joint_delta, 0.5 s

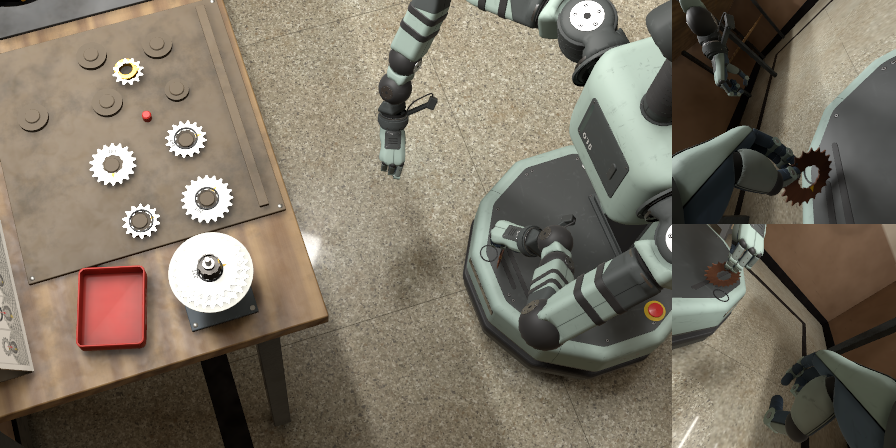R joints 75 56 40 89 -3 -15 -125, 376 -279 363, 0 0 -100, 36 93 0, 8, tips 14 25 90, 15 54 92, 5 37 62, -8 34 55. L joints 55 6 34 102 -21 56 -98, 206 -44 327, -1 1 -100, -60 80 1, 0, tips 14 -34 104, 20 -45 105, 6 -41 105, -8 -37 47. Torso joints 437. Base. Camera 838 589 2453, -13 -35 -93, -95 32 1

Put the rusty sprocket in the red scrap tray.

R500500500500500500500501t500500500i499500499m500500499r500500501 L497498498493498497501501t497483492i498506497m497511493r500500500 B500500500
